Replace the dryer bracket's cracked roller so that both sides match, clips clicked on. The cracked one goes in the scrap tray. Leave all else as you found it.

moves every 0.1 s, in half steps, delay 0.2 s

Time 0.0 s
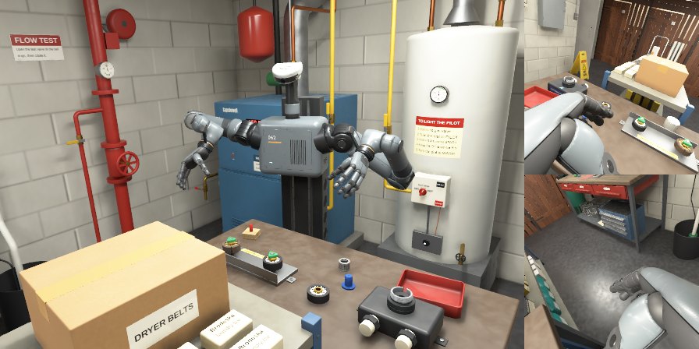C517 R429605593516565425406533508096t517487622i529606624m506607625r482607621e417566710 L555600543423564497496500600096t517513622i529394624m506393625r482393621e640623622

hold
R500496500 L500496500
R500484500e500484500 L500484500e500484500
R500468500e500466500 L500470500e499468503
R500456500e500456500 L500456500e500456500
R501448502e500458500 L501446502e502452495
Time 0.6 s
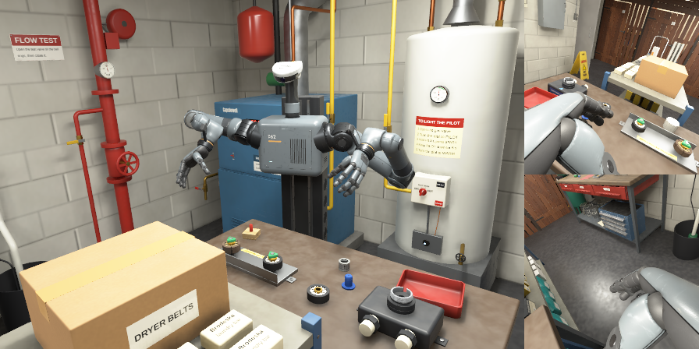C517 R429602593516565425406533508096t517487622i529606624m506607625r482607621e417565710 L555597543423564497496499600096t517513622i529394624m506393625r482393621e640622621

R500448500e500456500 L500448500e502452495
R500454500e500456500 L500454500e501454497
R500460500e500458500 L500458500e500458500
R500458500e500458500 L500458500e500460500
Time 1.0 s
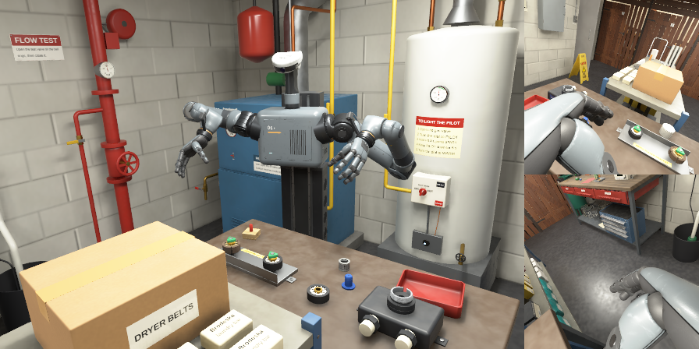C517 R429593593516565425406533508096t517487622i529606624m506607625r482607621e417556710 L555588543423564497496499600096t517513622i529394624m506393625r482393621e640612621

R500458500e500458500 L500460500e500460500
R500460500e500460500 L500460500e500460500
R500462500e500460500 L500462500e499460503
R500470500e500458500 L500468500e498464508
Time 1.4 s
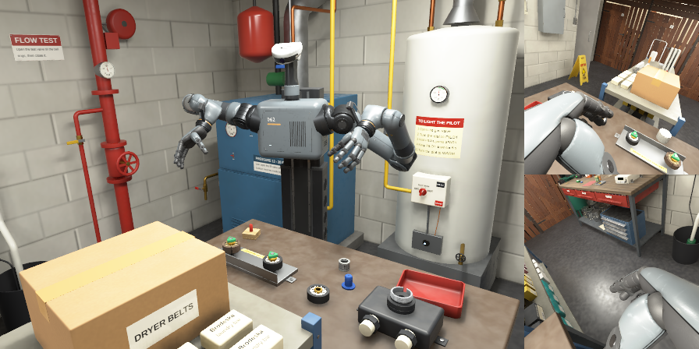C517 R429584593516565425406533508096t517487622i529606624m506607625r482607621e417547710 L555579543423564497496499600096t517513622i529394624m506393625r482393621e640603620

R500482500e500470500 L500482500e498476508
hold
hold
hold
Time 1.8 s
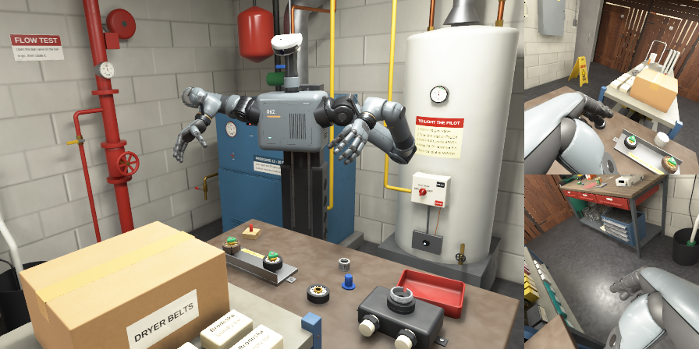C517 R429577593516565425406533508096t517487622i529606624m506607625r482607621e417539710 L555572543423564497496500600096t517513622i529394624m506393625r482393621e640595622

hold
hold
B501500494
B503500479
L497500499 B505500460
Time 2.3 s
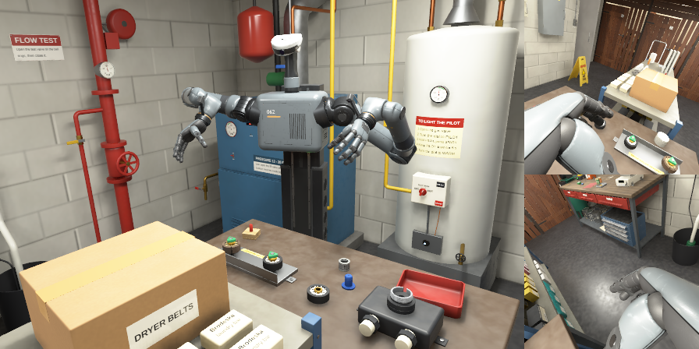C517 R429577593516565425406533508096t517487622i529606624m506607625r482607621e417539710 L555572543423564497496499600096t517513622i529394624m506393625r482393621e640595622

R497502502 B507500447
B507500445
B506500454
B504500471
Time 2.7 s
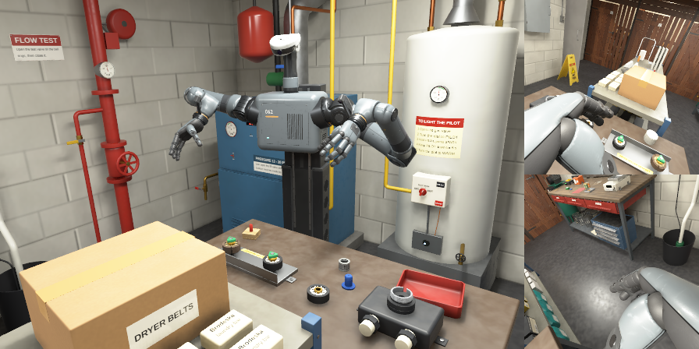C517 R422577602509565424407533518096t517487622i529606624m506607625r482607621e421539720 L542572539423564505506499600096t517513622i529394624m506393625r482393621e634595610

R504498499
R505498496 L507500499
hold
hold
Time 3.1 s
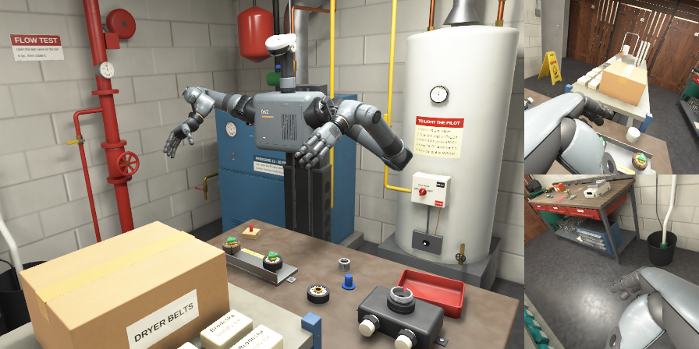C517 R415578613501565424409533526096t517487622i529606623m506607625r482607621e426539729 L528572538424564512515499599096t517513622i529394624m506393625r482393621e627595599

hold
hold
hold
L500500500
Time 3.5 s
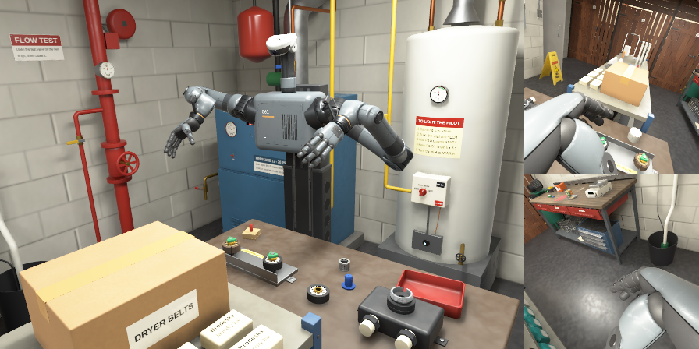C517 R415577611502565424409533526096t517487622i529606623m506607625r482607621e425539728 L530572538424564512515499599096t517513622i529394624m506393625r482393621e627595600

hold
hold
hold
L497498503503500503500
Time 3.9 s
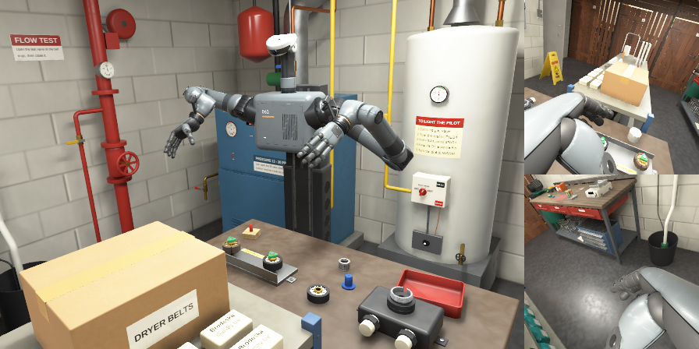C517 R415577611502565424409533526096t517487622i529606623m506607625r482607621e425539728 L530572538424564512515499599096t517513622i529394624m506393625r482393621e627595600

L492494506508500509500
L485488510514500514500e499498496
L476480514522500521500e501494492
L471474518530502527500e498496488
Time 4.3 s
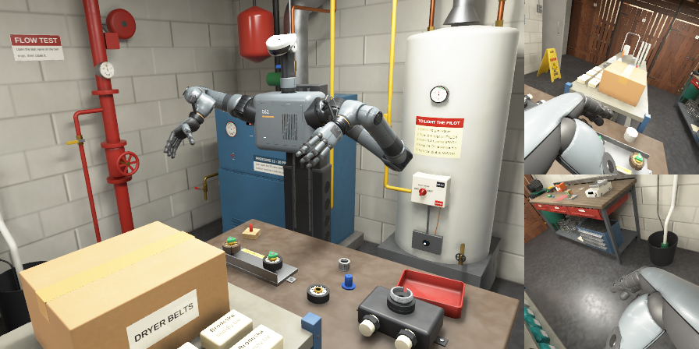C517 R415577611502565424409533526096t517487622i529606623m506607625r482607621e425539728 L528571539421560514515496599096t517513622i529394624m506393625r482393621e627596600

L468468524538502534500e496500488
L466462525547502539500e496500488
L466456525557502542500e494500487
L468450524566502544500e495500484
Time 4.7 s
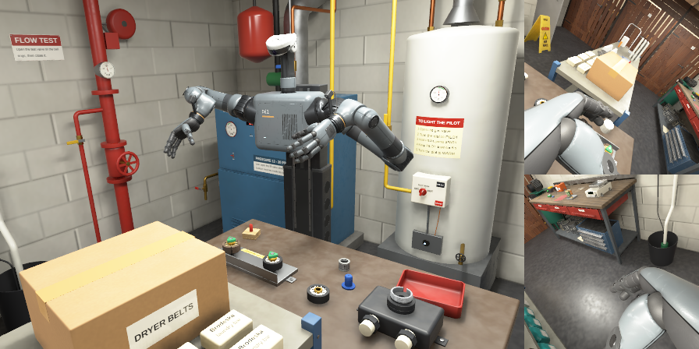C517 R415577612502565424409533526096t517487622i529606623m506607625r482607621e425539728 L522565544411537527519476595096t517513622i529394623m506393625r482393621e627595598

L469444519575502545500e493500482
L474442513583504546500e493498482
L478440505593506546500e493498482
L482442494602508544500e492498481
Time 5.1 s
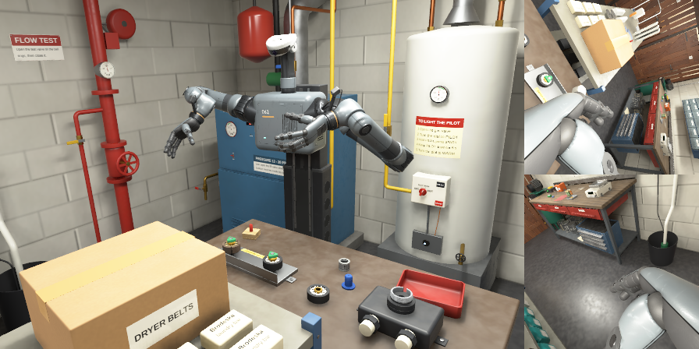C517 R415577612502565424409533526096t517487622i529606623m506607625r482607621e425539728 L514552549407490535534440572096t517513622i529394623m506393625r482393621e625595594

L488442482611510542500e489498480
L491448469618512541500e489498480
L492454455625512540500e488498479
L494464441631514538500e488498479
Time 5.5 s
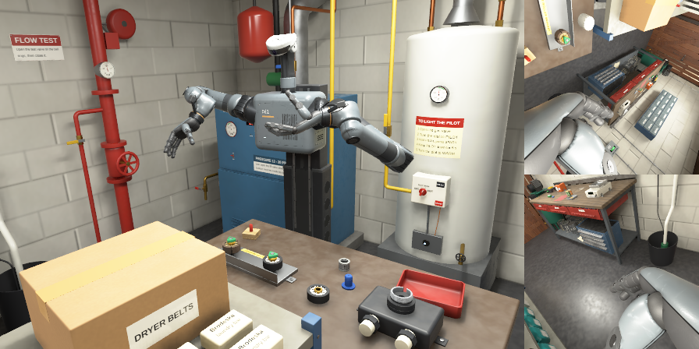C517 R415577611502565424409533526096t517487622i529606623m506607625r482607621e425539728 L511537546420441511560421511096t517513622i529394623m506393625r482393621e624594589

L495476427637516539500e487498477
L495492417639516539500e488498479
L493508411645514540500
L490526405645514540500
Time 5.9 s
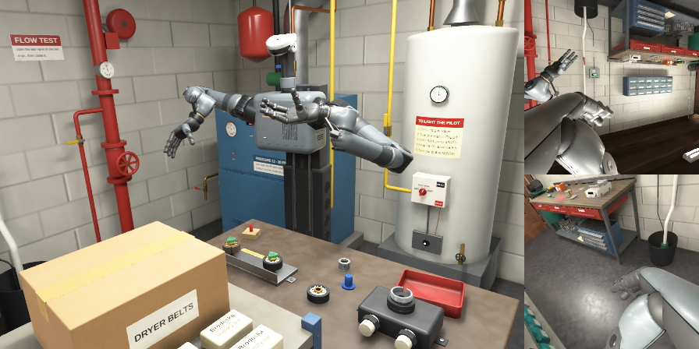C517 R415577612502565424409533526096t517487622i529606623m506607625r482607621e425539728 L511530530437438453575467442096t517513622i529394623m506393625r482393621e621593585

L487548408648512540500
L482570417645508537500
L478586431643504534500
L473598447639500532500
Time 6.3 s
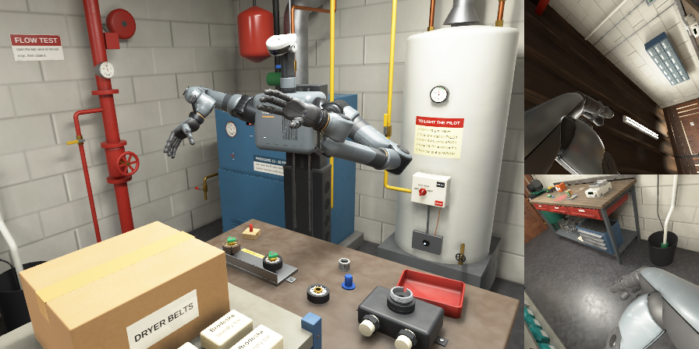C517 R415577612502565424409533526096t517487622i529606623m506607625r482607621e425539728 L508540509441496420565557449096t517513622i529394623m506393625r482393621e618592580

L472608466635498527500
L472612484626494522500e489496483
L474610500616490517500e489494483
L477602513607488512500e489496486
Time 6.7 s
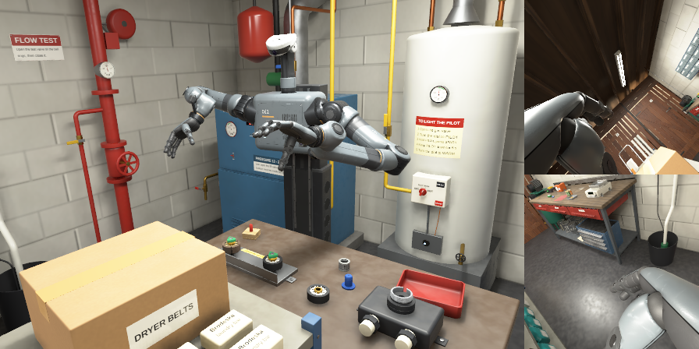C517 R415577611502565424409533526096t517487622i529606623m506607625r482607621e425539728 L502564500434555448548583528096t517513622i529394623m506393625r482393621e615592575

L480594523595488506500e489494486
L483584529584486502500e490494488
L489574532573486498500e491494489
L494560531562488497500e494494489
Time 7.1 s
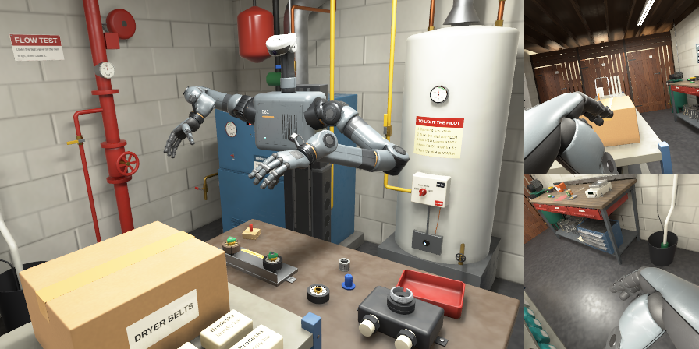C517 R415577611502565424409533526096t517487622i529606623m506607625r482607621e425539728 L497586504432573494538542583096t517513622i529394623m506393625r482393621e613591572

L495550529550490495500e495496491
L496538524539490494500e494496492
L498526517526494494500e496496495
L500514510513496497500e497498497
